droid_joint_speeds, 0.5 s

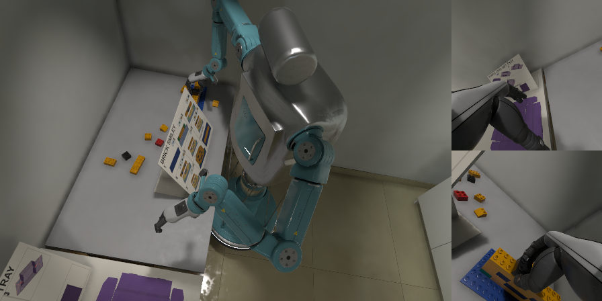R joints 11 99 -91 121 -38 -48 151, 172 -499 102, 2 2 -100, 87 -50 0, 27, tips 14 23 124, 21 64 125, 4 66 125. L joints 42 44 -33 126 37 -97 47, 463 233 314, 0 0 -100, -100 0 0, 96, tips 15 12 123, 21 -106 124, 4 -106 125. Torso joints 384. Base. Camera 525 556 1232, -28 -48 -83, -93 35 11

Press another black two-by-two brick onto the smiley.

[0.00, -0.02, 0.01, -0.02, 0.01, 0.00, -0.01, 0.88, 0.000, 0.000, 0.000, 0.000, 0.000, 0.000, 0.000, 0.000, 0.000, 0.00, 0.00, 0.00, 0.00, 0.00, 0.00, 0.00, 0.00, 0.000, 0.000, 0.000, 0.000, 0.000, 0.000, 0.000, 0.000, 0.000, 0.000, 0.000, 0.000, 0.000]
